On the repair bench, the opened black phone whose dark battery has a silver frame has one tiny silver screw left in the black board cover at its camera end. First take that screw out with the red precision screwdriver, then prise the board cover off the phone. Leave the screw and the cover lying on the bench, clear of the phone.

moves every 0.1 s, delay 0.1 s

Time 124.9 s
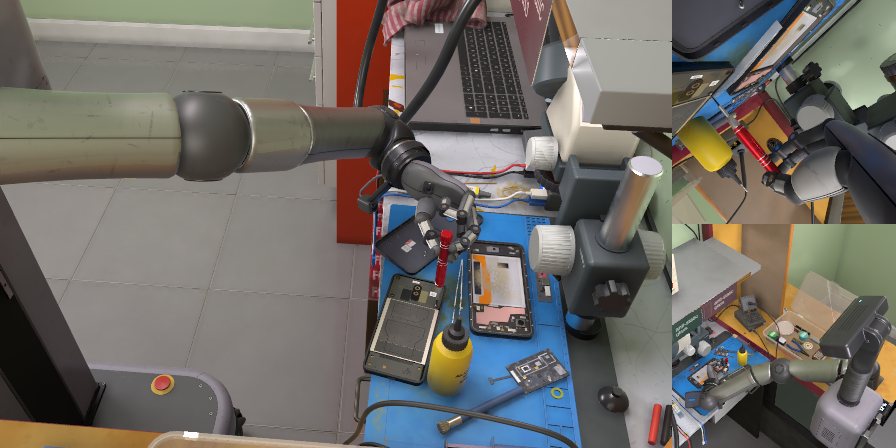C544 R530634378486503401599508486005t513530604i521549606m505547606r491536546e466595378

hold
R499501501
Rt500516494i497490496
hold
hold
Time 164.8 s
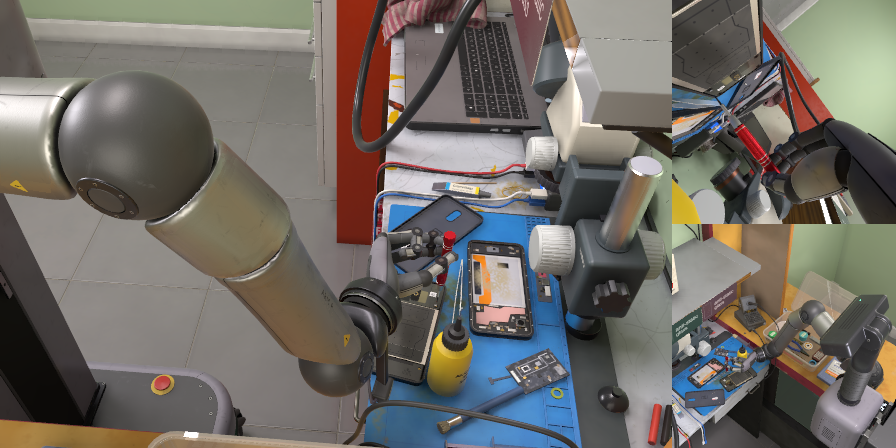C544 R530633376593502536464508593006t514529605i520548606m506547606r491536546e469560330

R498499506500530500500
R498499506500535501500
R498500507500539501500
R499500508499543501500
R500501508499547501500
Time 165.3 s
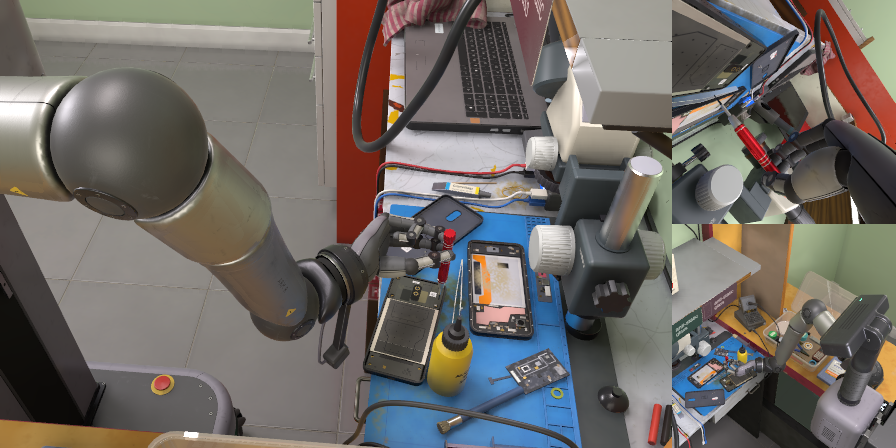C544 R530633377600502491509506599006t514529605i520548606m506547606r491536546e469561332

R501501507499550501500e512525531
R501501507499552501500e512533537
R502501506499553501500e510537541
R503501506500552501500
R503501505500549501500
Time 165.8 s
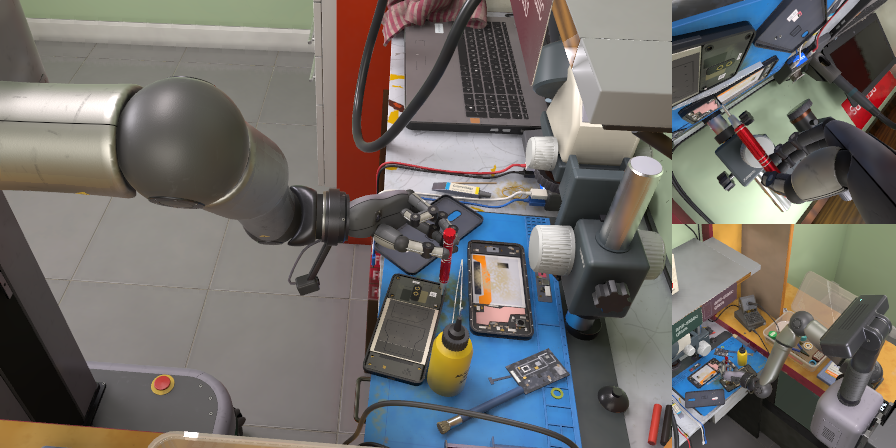C544 R530633378571502430570507571006t514529605i520548606m506547606r491536546e474573346

R503501504501546501500t502516494i499493497
R502500503501542501500
R502500503501537501500
R503499502500532500500
R503499501500527500500
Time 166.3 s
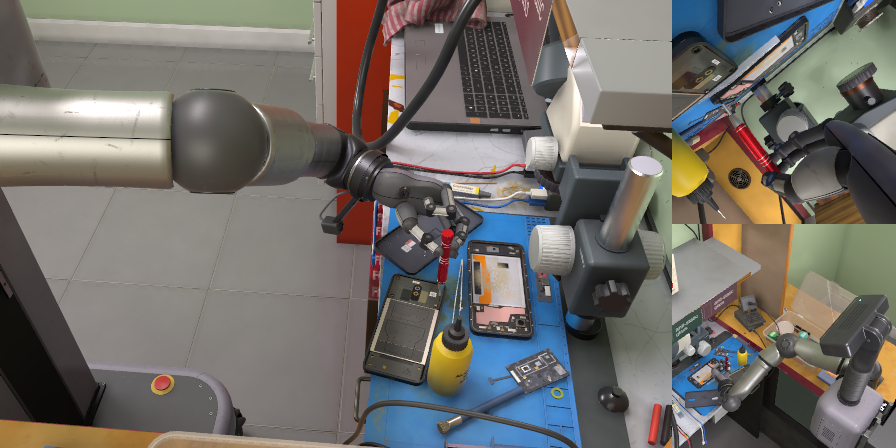C544 R530633378518503402598508518006t514530604i521549606m506547606r491536546e472585365

R503499500500524500500
R502499500500520500500
R501500500500514500500
hold
hold
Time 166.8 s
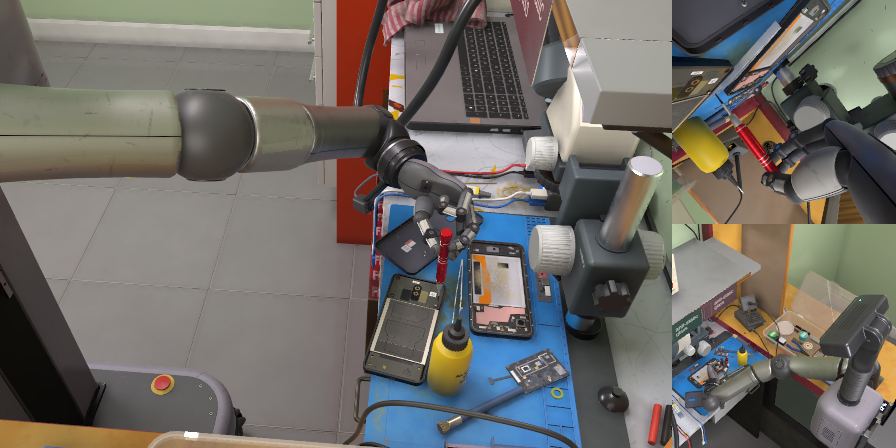C544 R530633378488503401599508489006t514530604i521549606m506547606r491536546e467593377

hold
hold
hold
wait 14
Rt501516494i499493498
hold
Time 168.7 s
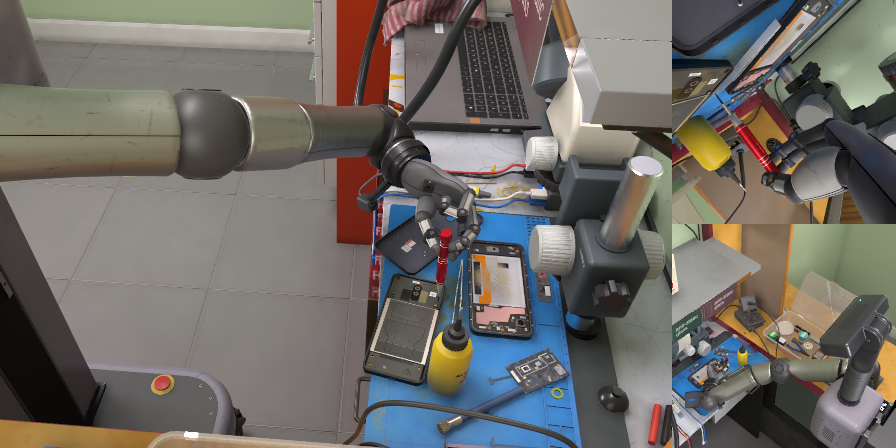C544 R530633378487503401599508488006t514530604i521549606m506547606r491536546e467594378

hold
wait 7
R499500500
R498501500499500500500
hold
R498501500
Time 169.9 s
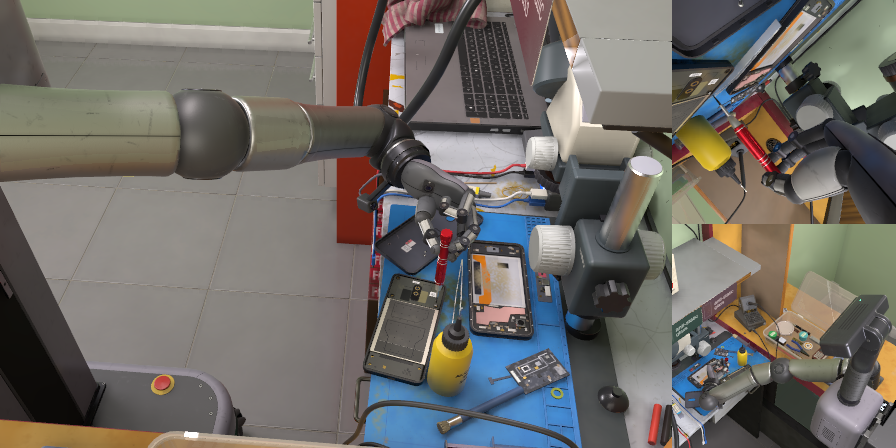C544 R530634378487502401599508488006t514530604i521549606m506547606r491536546e466594378

R499501500
R499502500
hold
hold
hold
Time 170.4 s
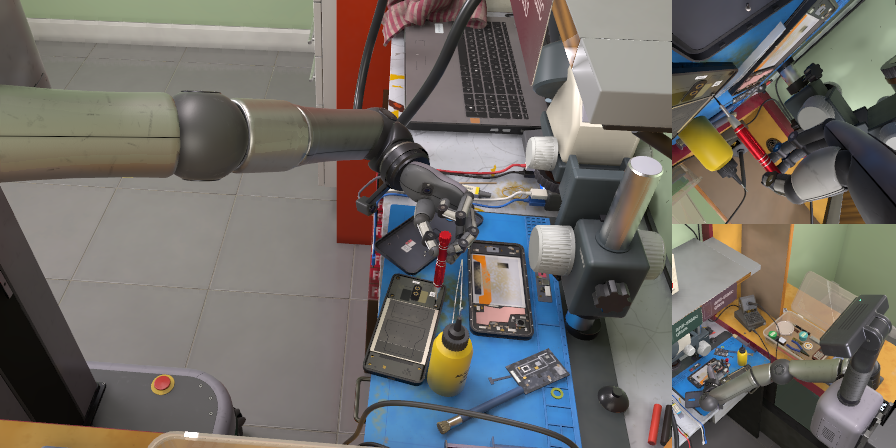C544 R530634378487502401599508487006t513530604i521549606m506547606r491536546e466595378

R500498500
R500496500
hold
hold
hold
hold
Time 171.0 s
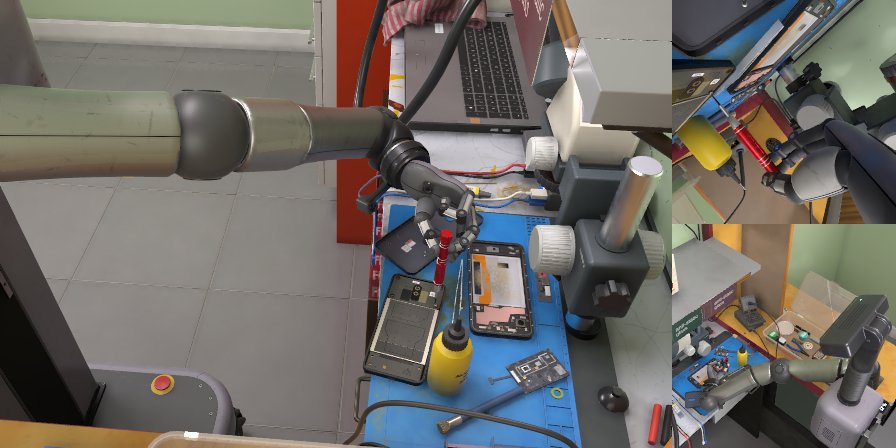C544 R530634378487502401599508488006t513530604i521549606m506547606r491536546e466594378

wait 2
R499500500499500499500
R500500500499500498500
hold
R500501500499500499500
R499501500
R499502500
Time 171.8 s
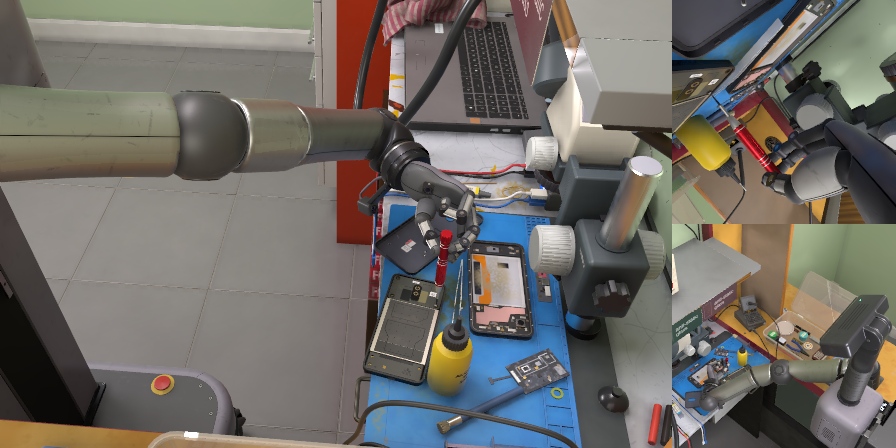C544 R530634378487501401599507487006t513530604i521549606m506547606r491536546e466595379

hold
hold
hold
R499497500
R499495501
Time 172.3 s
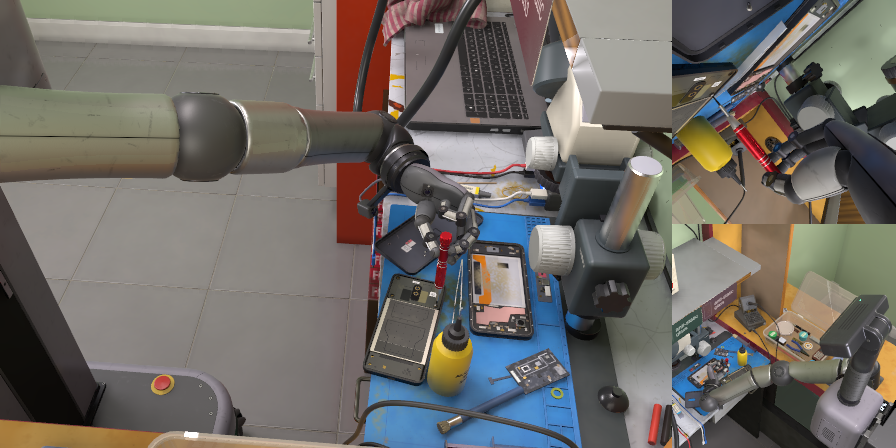C544 R530635378487501401599507487006t513530604i521549606m506547606r491536546e465595379

hold
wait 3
R499500500
hold
Rt503516494m499491495
R499500501
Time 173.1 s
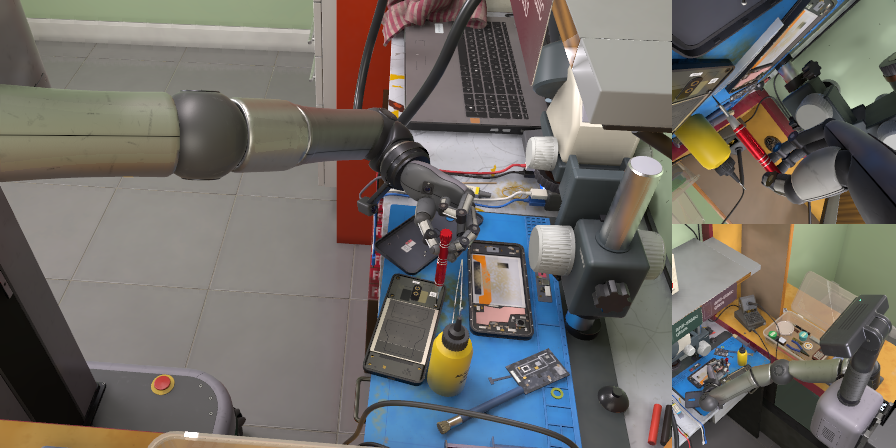C544 R530634378487501401599507487006t513530604i521549606m506547606r491536546e466595378

R499501501
R499502500
R499501500
hold
hold
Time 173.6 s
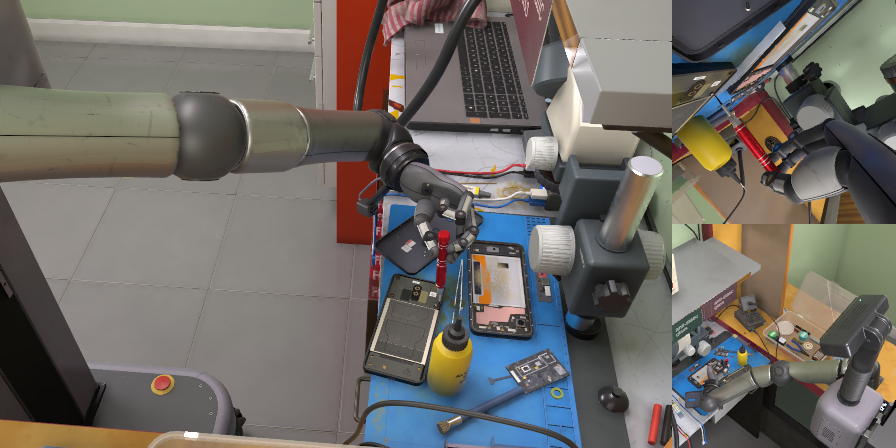C544 R530634378487501401599507487006t514529604i521549606m505547605r491536546e466595379

R499497500
R499495500
hold
R500498500
Rt501516494i498492497m499493496
hold
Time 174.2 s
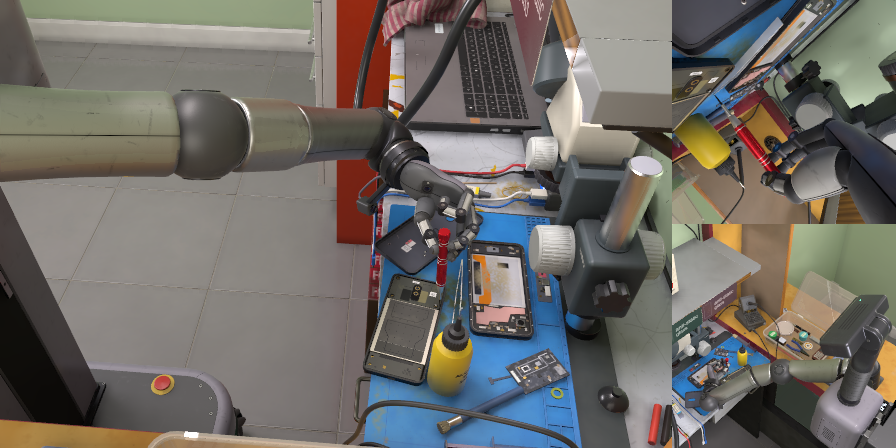C544 R530633378487501401599507487006t514529604i521549606m505547605r491536546e466594378

hold
hold
hold
R499500501501500501500
hold
hold
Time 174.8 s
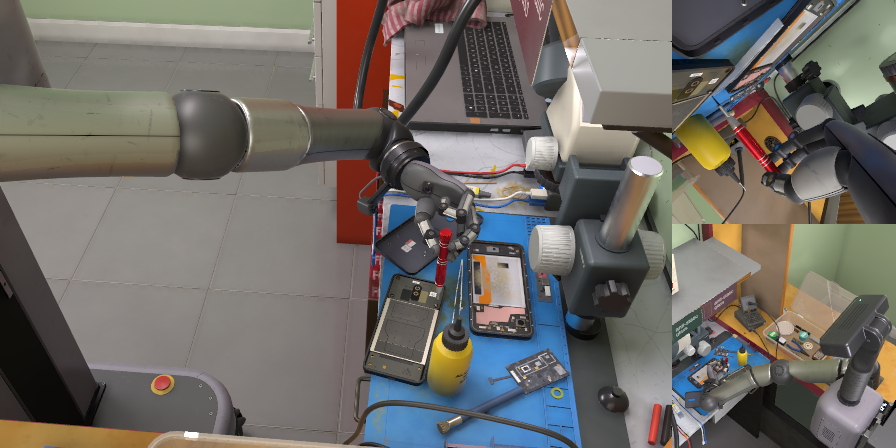C544 R530634378487501401599507487006t514530604i521548606m504547605r491536546e466594378

R499501500
R499502500
hold
hold
hold
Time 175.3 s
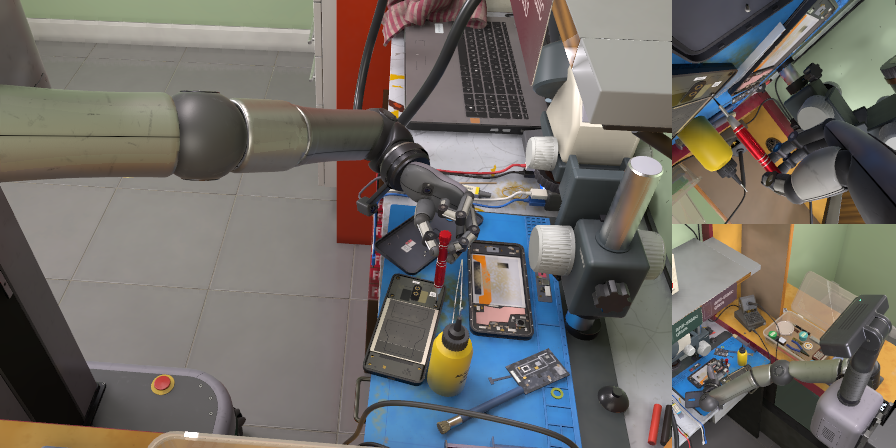C544 R530634378487501401599508487006t514530604i521548606m504547605r491536546e466595379

hold
R500497500
R500495500
hold
R499498500
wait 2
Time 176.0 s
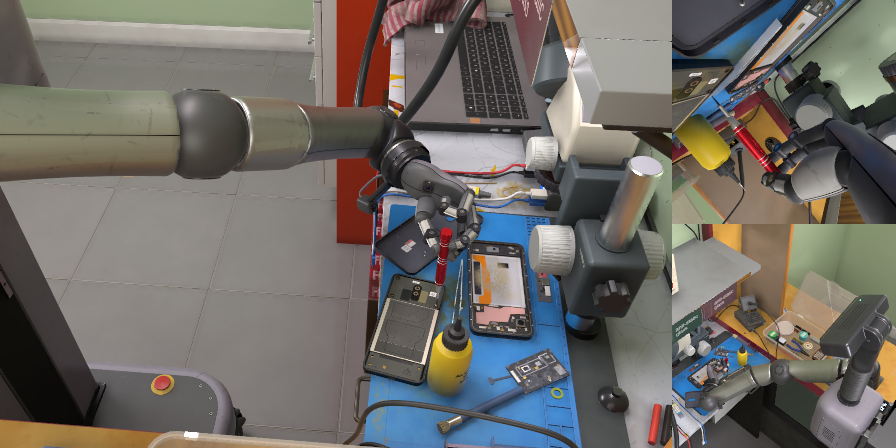C544 R530634378487501401599508487006t514530604i521548606m504547605r491536546e466594378

R499500499500500499500
hold
R499500499
hold
R499501500
R499502500
Rt501516494i497492497m500493497
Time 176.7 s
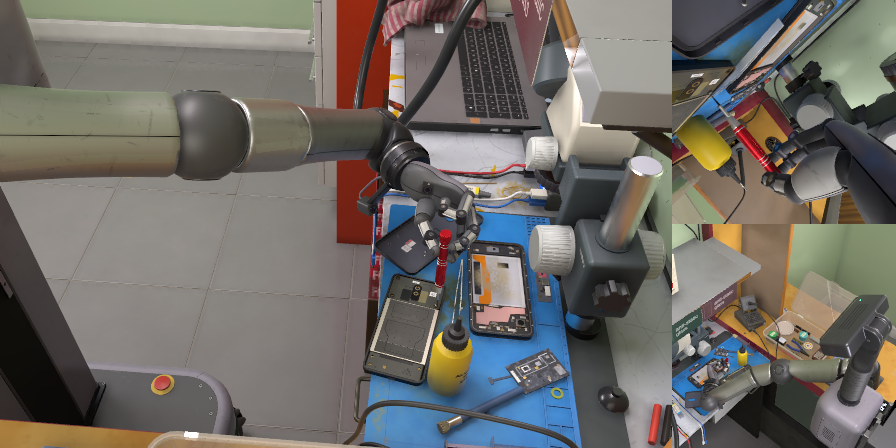C544 R530634378487501401599507487006t514530604i521548606m504547605r491536546e466595378

hold
hold
R499497500
R499495500
R499495500
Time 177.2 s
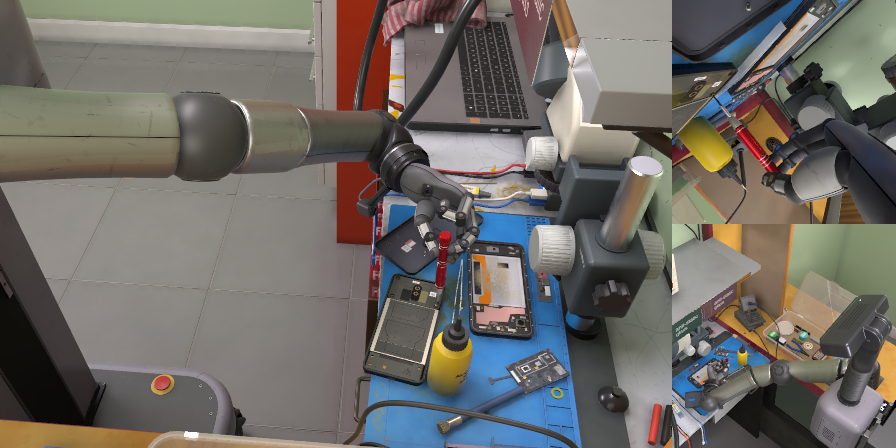C544 R530634378487501401599507488006t513530604i520549606m505547606r491536546e466594378

R499497501
R499499501
hold
hold
hold
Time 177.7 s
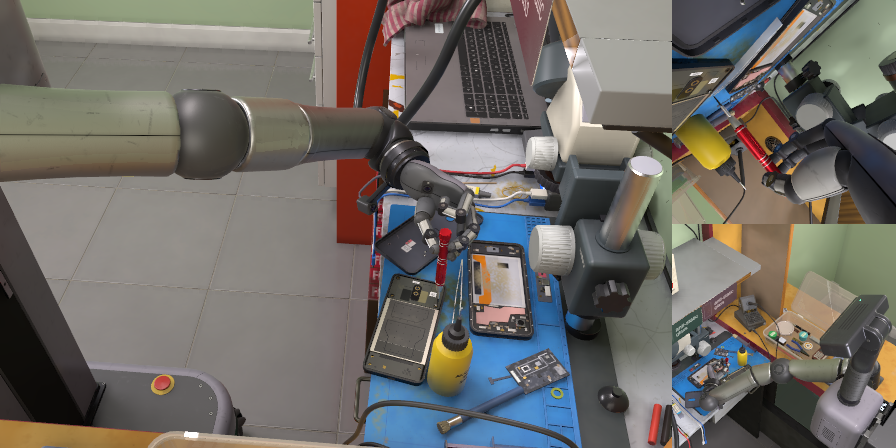C544 R530634378487502401599507487006t513530604i520549606m505547606r491536546e466594378

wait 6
Rt500516494
hold
hold
hold
hold
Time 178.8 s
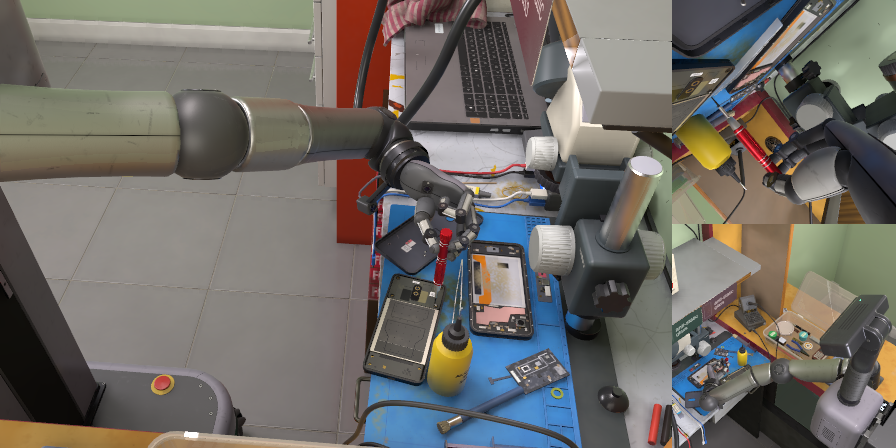C544 R530634378487502401599507487006t512530604i520549606m505547606r491536546e466594378

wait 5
R500500500501500499500
R500501500
hold
R500501501
R500501501
R499502501
hold
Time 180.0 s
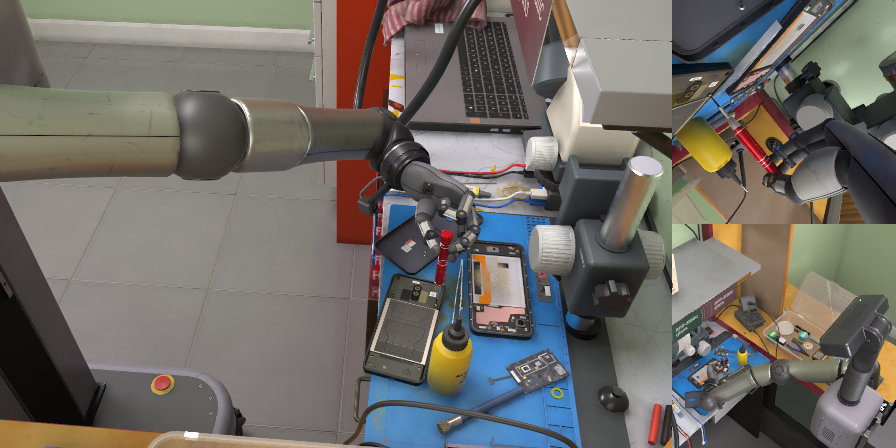C544 R530634378487503401599506487006t512530604i520549606m505547606r491536546e466595379

R499500500
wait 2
R500502500t502516494
R499503500
R499503500500498500500
R498503500500495500500
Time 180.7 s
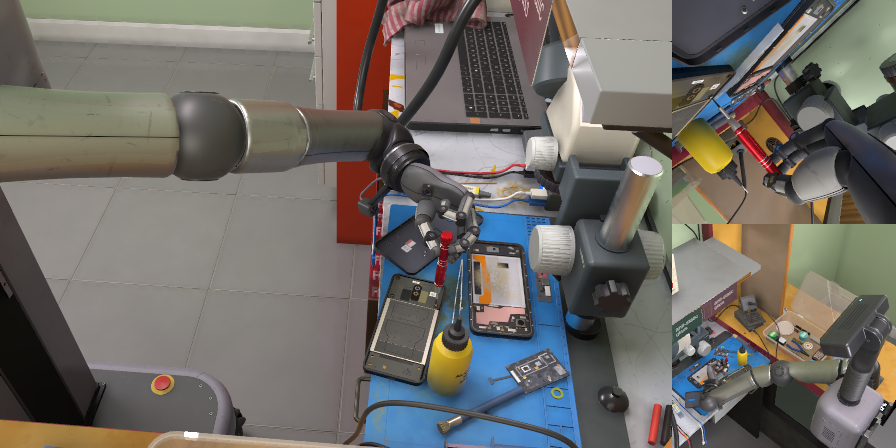C544 R530635378487502401599506488006t511530604i520549606m505547606r491536546e466595379

R498503500500491500500
R498503500500488500500e512488474
R497502500501485500500
R497502499501484501500t504516494
R496502499501483501500
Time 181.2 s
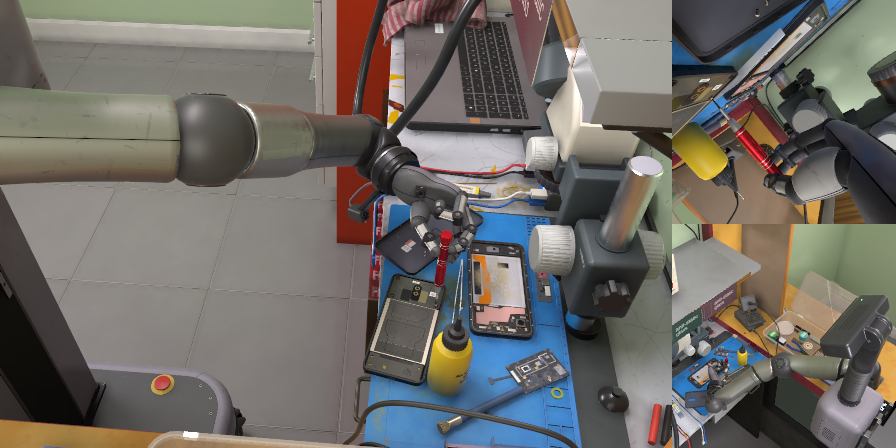C544 R530635378502502400600505502006t511530604i520548606m505548606r491536546e470590369

R496502499500483501500
R496502500500483501500
R496502500500483501500
R497502499500483500500
R497502498500483500500e503489478
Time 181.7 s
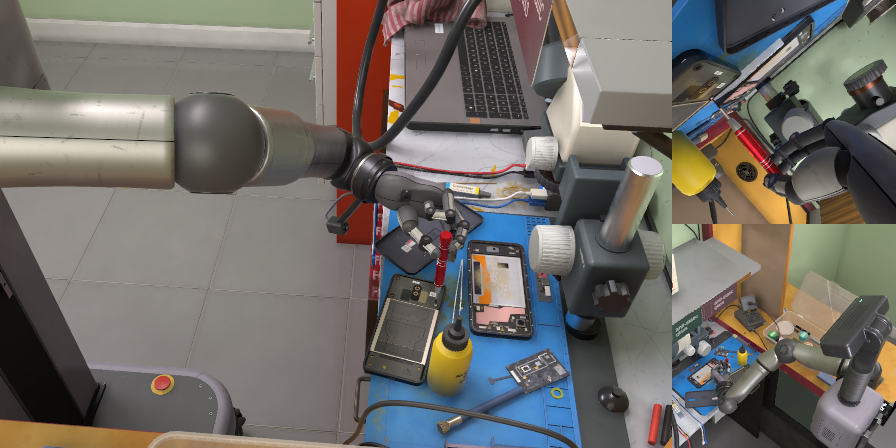C544 R530635378525502403597506525006t511530604i520548606m505548606r491536546e473584361

R497502499500482500500t505517494
R497502499500482501500
R497503499500483501500
R496503499500483501500
R497503498500483501500
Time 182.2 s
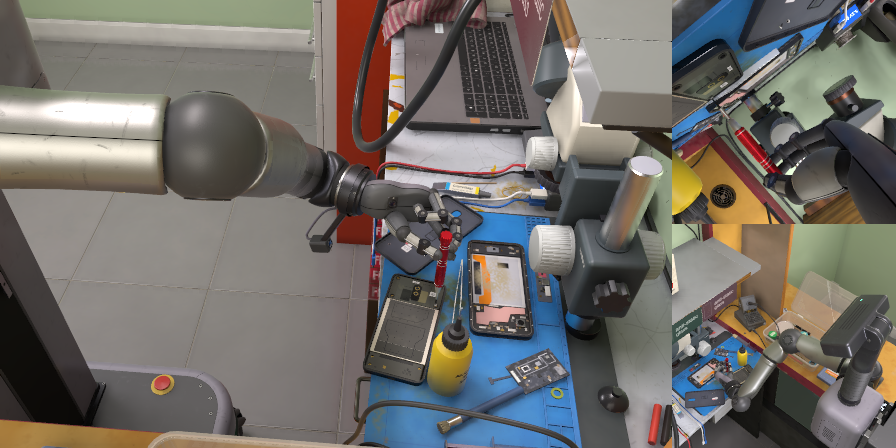C544 R530635378548502412588505548006t511530604i520548606m505548606r491536546e474579353

R497502498500483501500
R497502498500483501500
R497502498500482501500
R497503498500482500500
R497503498500483500500e498489483
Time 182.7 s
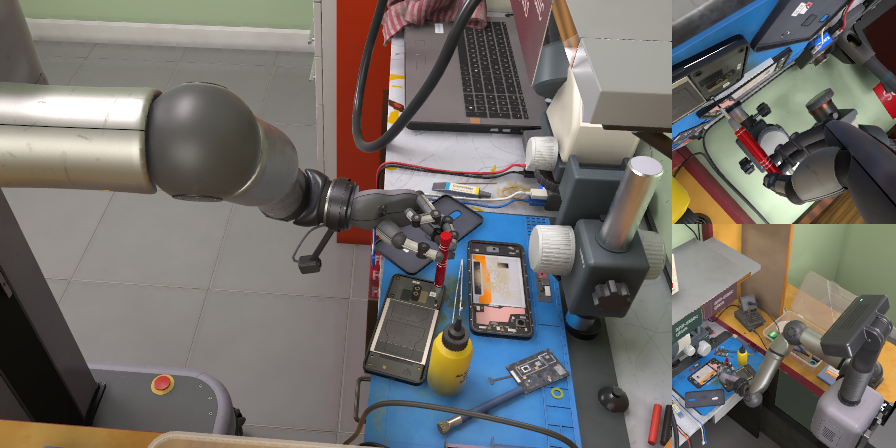C544 R529635378567502426574506567006t511530604i520548606m505548606r491536546e474573347

R497503498500483501500
R498502498500483501500
R498503497500482501500
R498503497500482501500
R498503497500482501500t506517493
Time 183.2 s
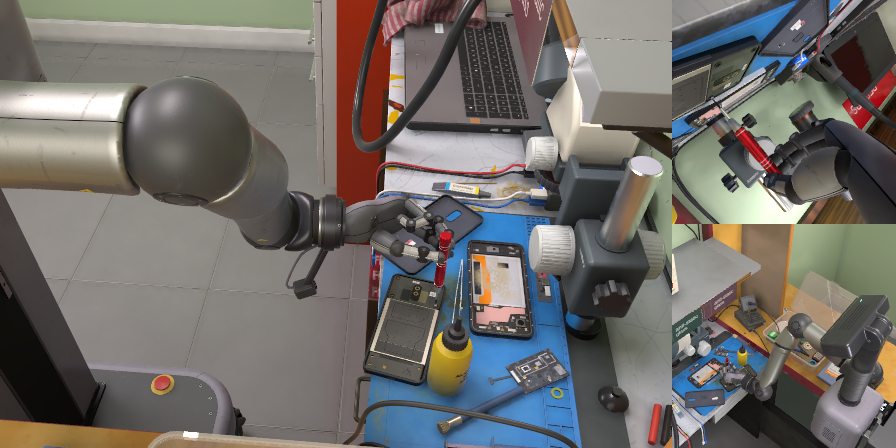C544 R529635377583502444556506583006t511530604i520548606m505548606r491536546e473568341

R498503498500483501500
R498503498500483501500
R498503498500483501500e496493486
R499503497500482501500
R499503497500482501500
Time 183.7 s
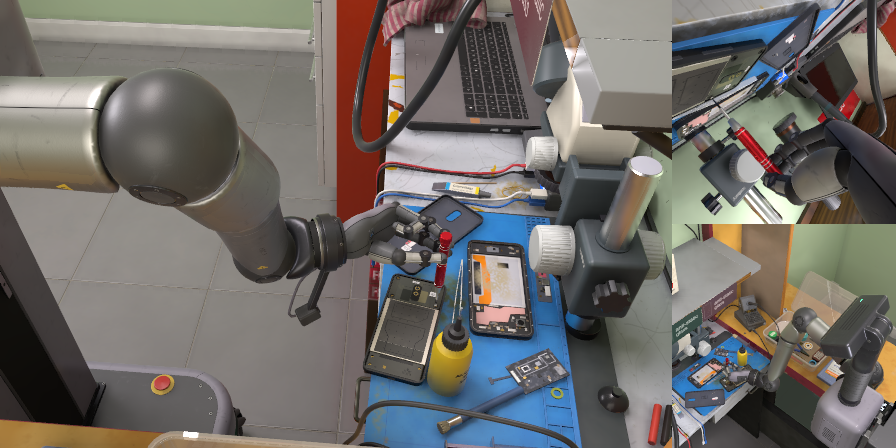C544 R529635377594502465535505594005t512530604i520548606m505548606r491536546e471564336

R499503497499482501500
R499503497499483500500
R499503497499483500500
R499503497500483501500
R499503497500483501500
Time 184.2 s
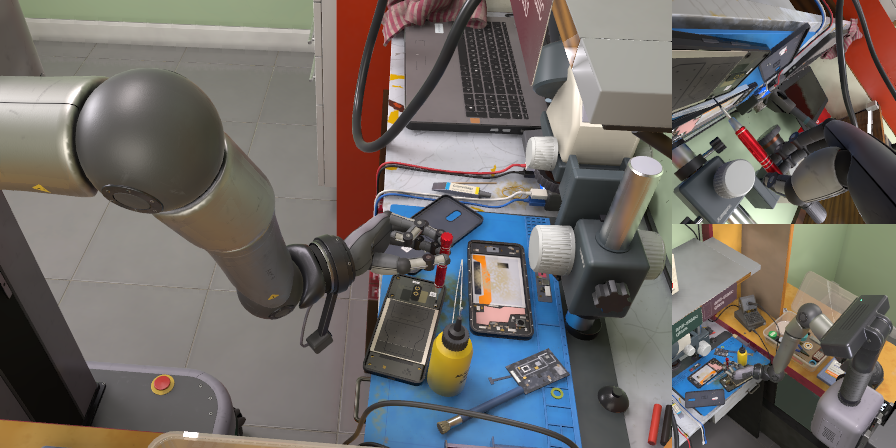C544 R529635377599501488512506599005t512530604i520548606m505548606r491536546e470562333

R499503497500482501500
R499503497499482501500
R500503497499482501500
R500503498499483501500
R500503498500483501500
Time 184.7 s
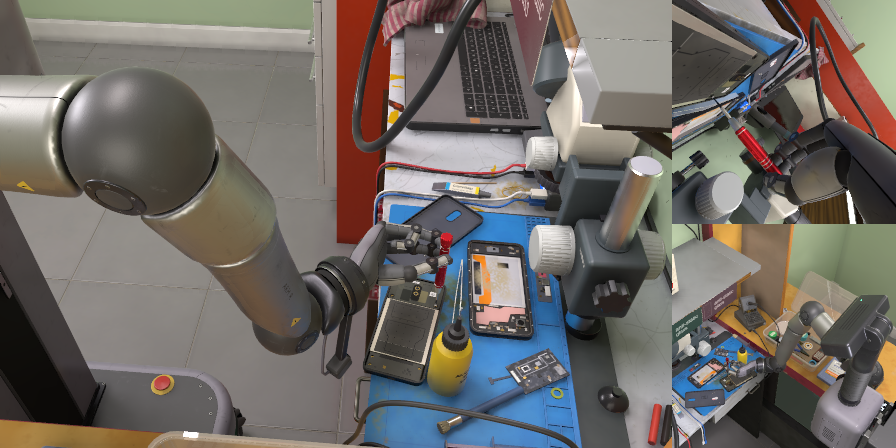C544 R529635376599501513487506599005t512530604i520548606m505548606r491536546e469561331

R500503498500483501500
R500503498500482501500
R500503498499482501500
R501503498499483500500
R501503498499485500500
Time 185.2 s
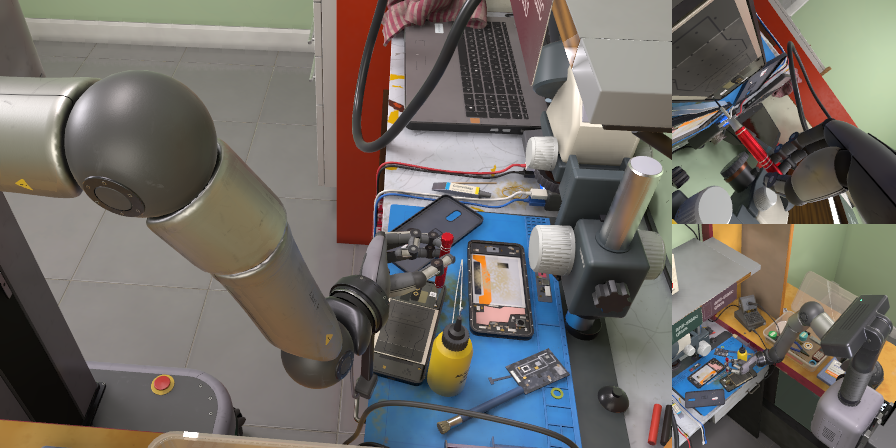C544 R529635376593501536464506593005t512530604i520548606m505548606r491536546e470562332

R500503498499488500500
R500503499499492501500
hold
R499503501500498501500
Rt507517494m500492496
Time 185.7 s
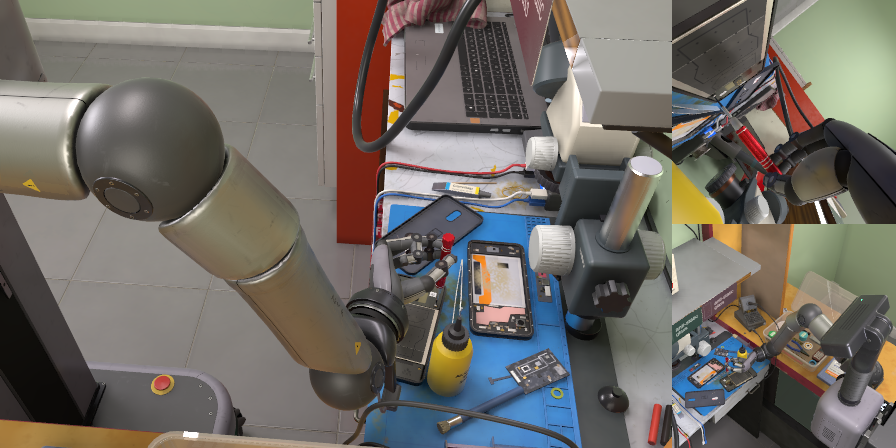C544 R530635376588501548452506588005t512530604i520549606m505547606r491536546e470564333

hold
hold
R500501500
R500500500
R500498500
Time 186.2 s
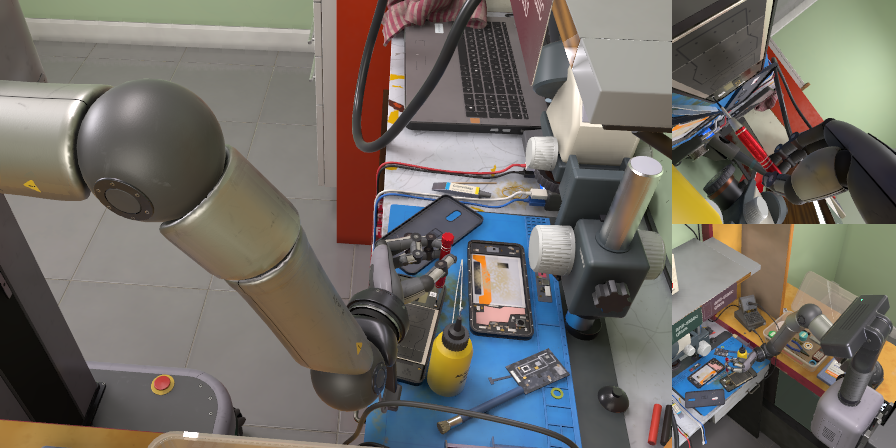C544 R529635376588501548452506588006t513530604i520548606m505547606r491536546e470563333

R499497500
R499496501
R499495501500501500500t504517494
R499496502500506500500e498496495
R498497503500512500500t500516494i499490497
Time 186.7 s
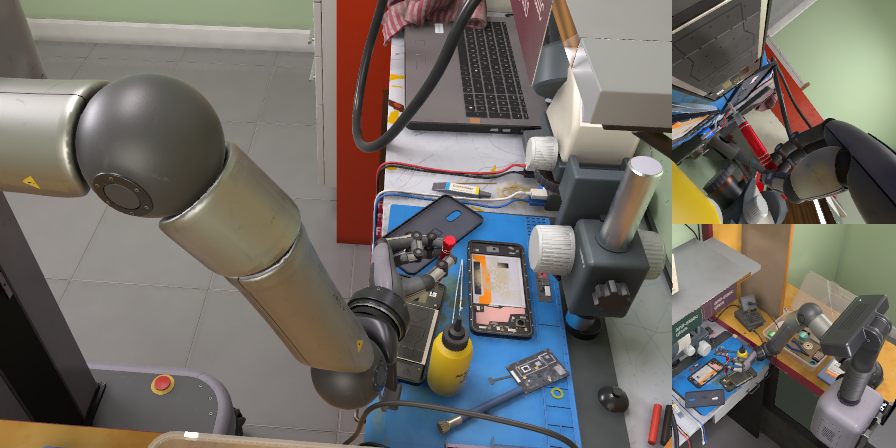C544 R529634376588502547453506588005t516530604i520550606m505546605r491536546e470562333

R498499503500517500500
R498499504500521500500
R498499505500526500500
R498499506500530500500
R498499507500535500500
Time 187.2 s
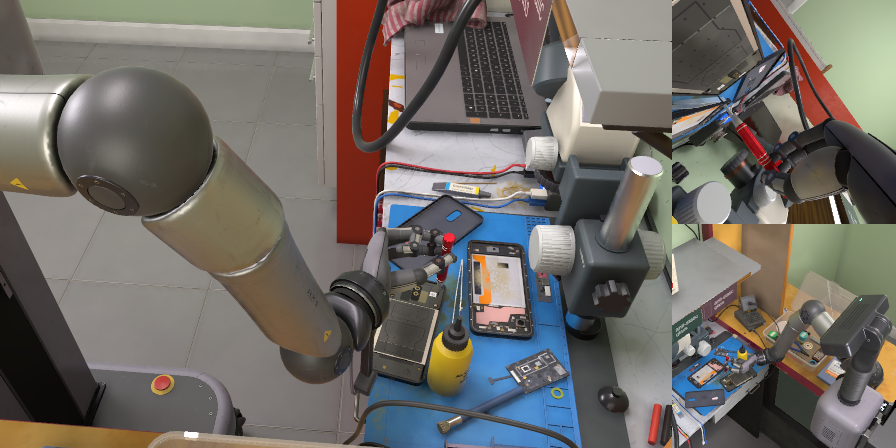C544 R530633376598501522478505597005t515530604i521549606m505547605r491536546e469560330

R498499507499539500500
R499500508499543501500
R500501508499547501500
R501501507499550501500t500516494i498491497e512527532
R501502507500552501500e511532535
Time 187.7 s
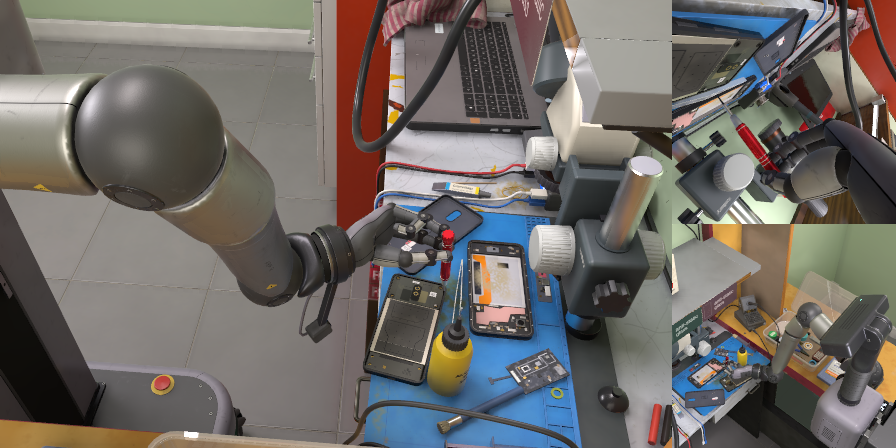C544 R530633377594501466534505594005t515530604i521549606m505547605r491536546e472564338

R502501506500552501500e509536539
R502501506500552501500
R503500505500549501500
R503500505500546501500
R503500504500542501500
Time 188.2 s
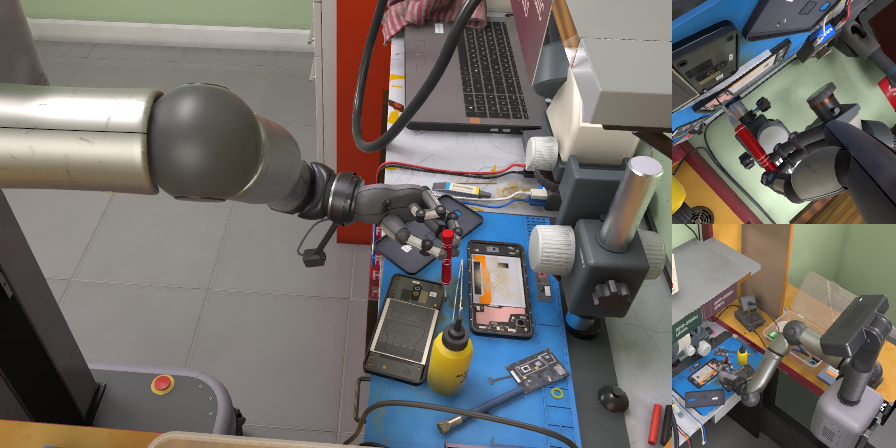C544 R530633378549502413587505549005t514530604i521549606m505547605r491536546e474579355

R503500503501537501500
R502500502501532501500t499516494m500493497
R502500501501528500500
R502500500500524500500
R502499499500520500500
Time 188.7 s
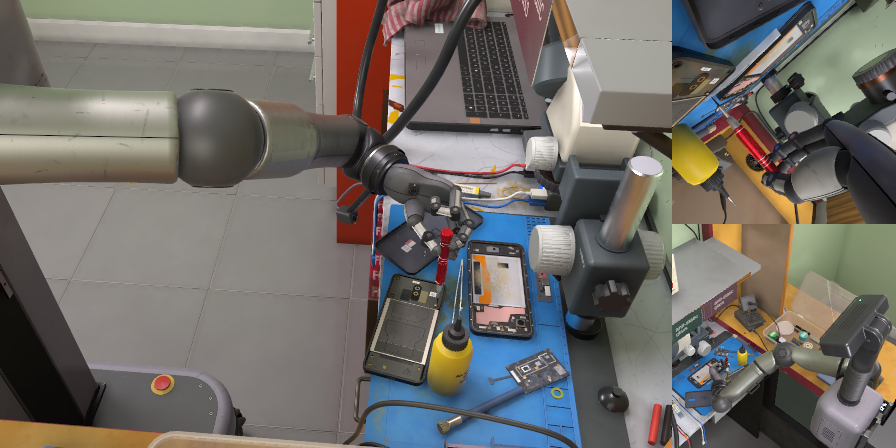C544 R530634378502503400600506502005t513530604i521548606m506548606r491536546e470590371

R501499499500513500500
hold
R500500500
hold
hold
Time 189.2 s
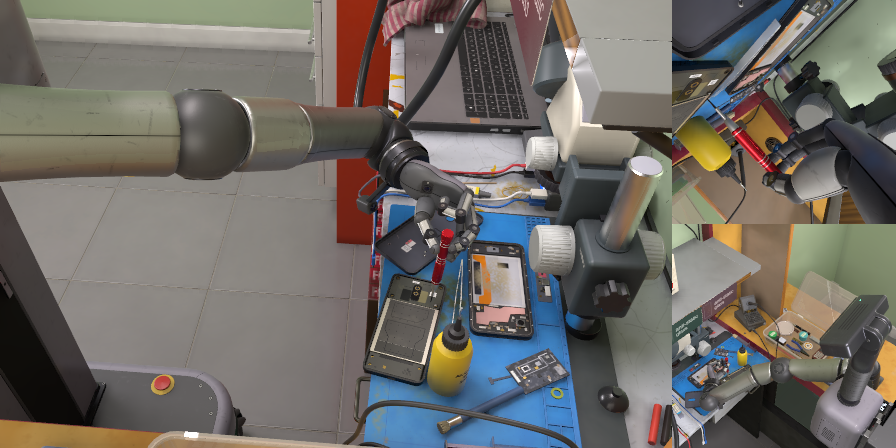C544 R530634378487503401599507488005t513530604i521548606m506548606r491536546e466594378

hold
hold
R498491499t502516494m499491496
R497484498501500499500
R494482495506498496500
R489487493512496493500e516475459
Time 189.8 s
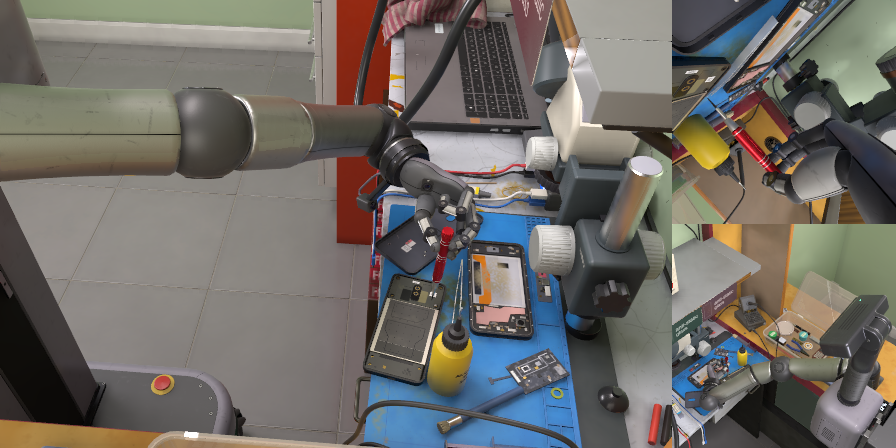C544 R530631378488503401599506488005t513530604i521548606m505548606r491536546e469590374

R485491490516494490500e515475451
R482494489519493488500e512475452
R481495488520492487500e508472454
R480496488520492487500e505472459
R480497488520492488500
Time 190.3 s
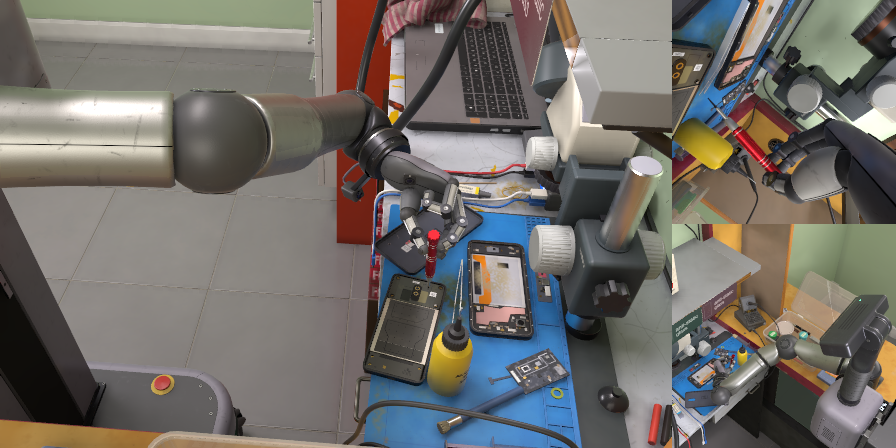C544 R525629374500527404600493498005t513530604i521548606m505548606r491536546e474579356

R480498488520492488500
R480498487520493488500
R480498487520493488500
R480498487520492488500e494465475
R480498487519492488500e493460480
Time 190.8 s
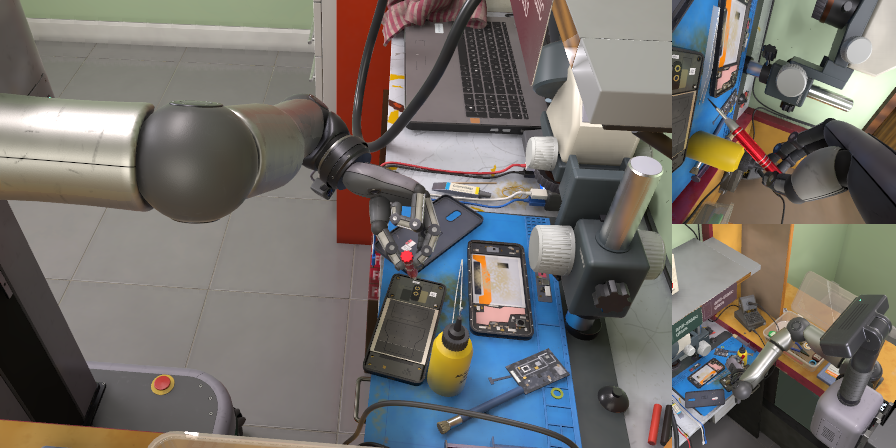C544 R518629369517552416597476504005t513530604i521548606m505548606r491536546e473572340

R480499487519493488500e492463482
R479500486520493488500e490479474
R480500486520493488500
R480499486520492488500
R481499486520492488500
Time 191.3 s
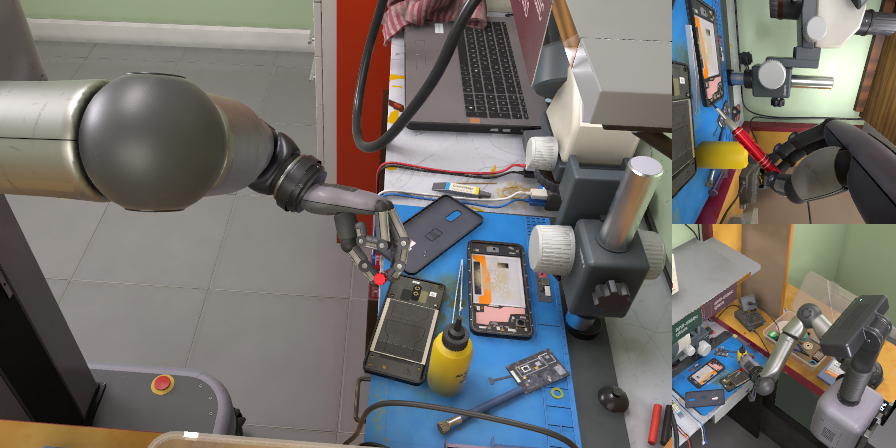C544 R511630364536568436591458506005t513530604i521548606m505548606r491536546e469562330

R480500487520492488500
R481500487520492488500
R481500487520492488500
R482501486520492488500
R483502487520492488500
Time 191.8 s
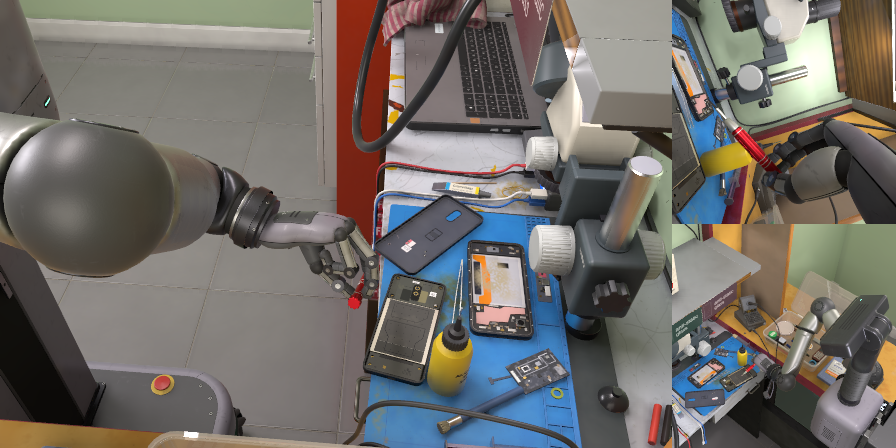C544 R504630359554575461582442502005t513530604i521548606m505548606r491536546e462562316

R484503487520492488500
R485504488519493488500t503516494m499491495e480512471
R487505488517498491500
R489506489515503495500
R492506490512511500500
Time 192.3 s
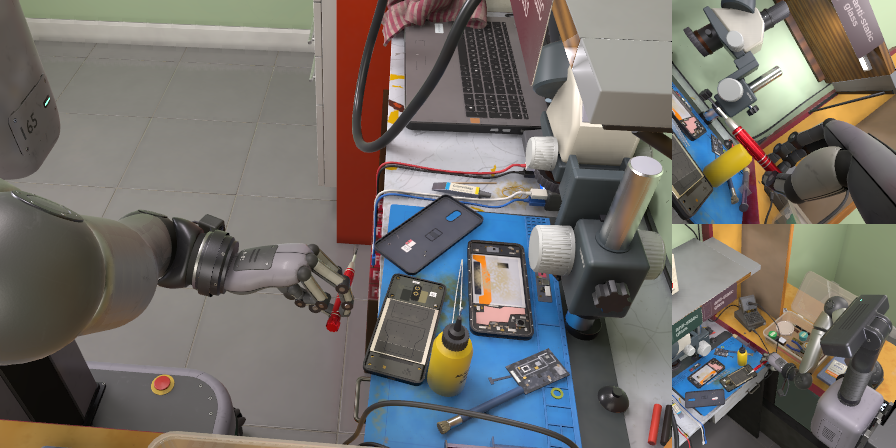C544 R498632354567573486572431491005t514530604i521548606m505547606r491536546e455567305

R494507492510516504500
R496507492509520507500
R498508492509521508500
R499509492509522509500
R500510492508522509500
